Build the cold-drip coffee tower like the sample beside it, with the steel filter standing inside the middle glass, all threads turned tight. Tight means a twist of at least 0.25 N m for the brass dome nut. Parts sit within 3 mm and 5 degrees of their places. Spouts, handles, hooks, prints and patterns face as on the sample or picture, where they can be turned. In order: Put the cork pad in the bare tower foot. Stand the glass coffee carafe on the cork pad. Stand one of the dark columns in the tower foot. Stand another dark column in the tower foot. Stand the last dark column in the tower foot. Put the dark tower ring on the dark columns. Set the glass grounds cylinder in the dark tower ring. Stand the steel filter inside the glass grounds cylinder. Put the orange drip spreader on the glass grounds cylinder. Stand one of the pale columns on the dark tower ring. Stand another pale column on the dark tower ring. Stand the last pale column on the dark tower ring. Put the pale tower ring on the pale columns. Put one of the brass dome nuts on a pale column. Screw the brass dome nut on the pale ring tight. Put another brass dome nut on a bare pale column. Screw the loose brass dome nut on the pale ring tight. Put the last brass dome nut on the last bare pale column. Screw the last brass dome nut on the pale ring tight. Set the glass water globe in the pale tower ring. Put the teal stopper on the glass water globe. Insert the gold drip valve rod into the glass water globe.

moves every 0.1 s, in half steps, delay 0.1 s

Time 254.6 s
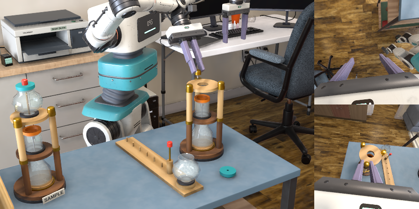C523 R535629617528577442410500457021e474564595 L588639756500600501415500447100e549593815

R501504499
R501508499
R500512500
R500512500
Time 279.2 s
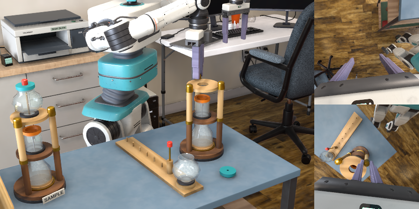C523 R534635618500600500549500587023e471587582 L588639756500600501415500447100e549593815

R500502500500600500500
R500502500500600500500e494484503
R500502500500602500500
R500502500500602500500
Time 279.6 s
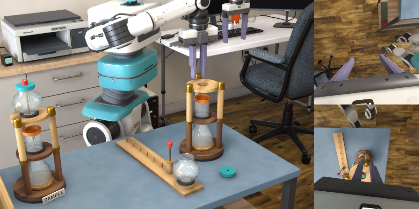C523 R534635618500600500596500528023e470584582 L588639756500600501415500447100e549593815

R500502500500602500500
R500502500500600500500
R500502500500600500500e494486503
R500502500500602500500
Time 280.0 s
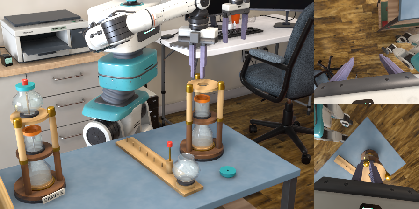C523 R534635618500600500588500453023e469582583 L588639756500600501415500447100e549593815

R500502500500602500500
R500502500500600500500
R500502500500600500500e494486503
R500502500500602500500
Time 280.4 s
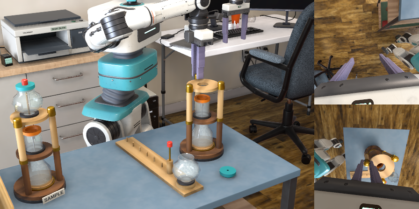C523 R534635618500600500530500405023e468580584 L588639756500600501415500447100e549593815

R500502500500602500500
R500502500500602500500e493486504
R500502500500600500500
R500502500500600500500
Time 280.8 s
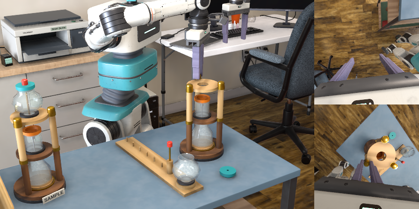C523 R534635618500600500454500411023e467576585 L588639756500600501415500447100e549593815

R500502500500602500500
R500502500500602500500e493480507
R500502500500602500500
R500502500500600500500
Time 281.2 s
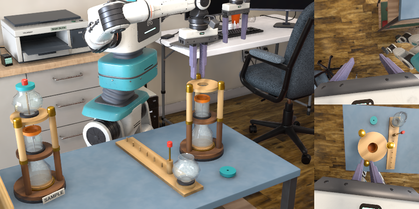C523 R534635618500600500405500468023e466573586 L588639756500600501415500447100e549593815

R500502500500600500500
R500500500500592500500
R500500500500576500500
R500500500500550500500
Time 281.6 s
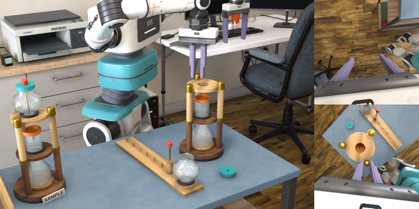C523 R534635618500600500409500541023e466570587 L588639756500600501415500447100e549593815

R500500500500522500500
hold
hold
R500500500500500500510
hold
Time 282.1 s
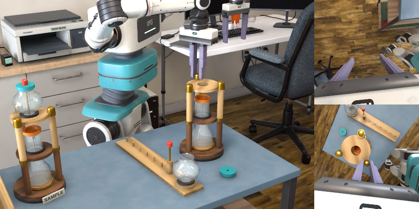C523 R534635618500600500420500560023e465569588 L588639756500600501415500447100e549593815

hold
hold
R500500500500498500500e497494503
R500500500500486500500
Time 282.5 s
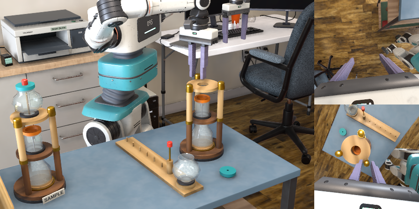C523 R534635618500600500420500560033e465569588 L588639756500600501415500447100e549593815

R500498500499468499500
R500500500500438500500
R500500500500410500500
R501500499500396500500
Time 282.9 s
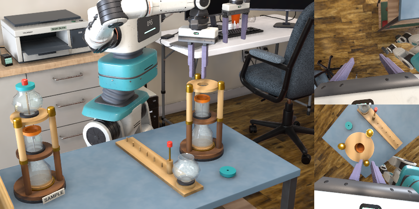C523 R534635618500600500404500529033e465570587 L588639756500600501415500447100e549593815

R500500500500394500500e503512494
R500500500500394500500
R500500500500392500500
R499502499500394500500
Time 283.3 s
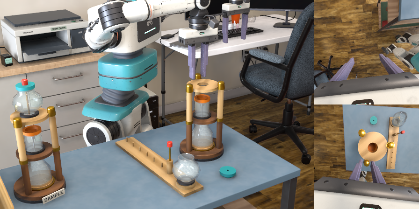C523 R534635618500600500413500450033e466573586 L588639756500600501415500447100e549593815

R500500500500394500500
R500500500500394500500e503510497
R500500500500394500500
R500500500500394500500
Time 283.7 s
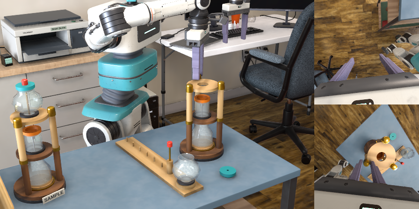C523 R534635618500600500476500403033e467577584 L588639756500600501415500447100e549593815

R500500500500392500500
R500500500500392500500e503510497
R500500500500394500500
R500500500500394500500
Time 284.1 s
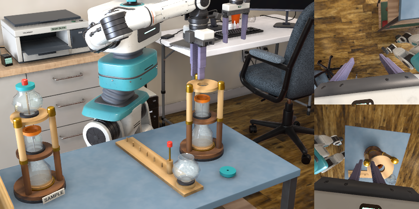C523 R534635618500600500555500416033e468580583 L589639756500600501415500447100e549593815

R500500500500394500500
R500500500500394500500e507510499
R500500500500394500500
R500500500500394500500
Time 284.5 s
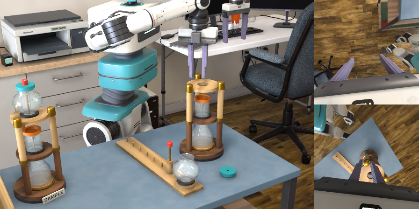C523 R534635618500600500598500482033e469583583 L589638756500600501415500447100e549593815

R500502500500394500500e504510499
R500500500500392500500
R500500500500392500500
R500500500499394501500
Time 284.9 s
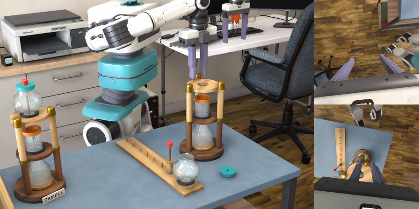C523 R534635618500600500580499560033e470586582 L588639756500600501415500447100e549593815

R500500500499394501500e506506500
R500500500500394500500
R500500500500396500500
R500500500500412500500
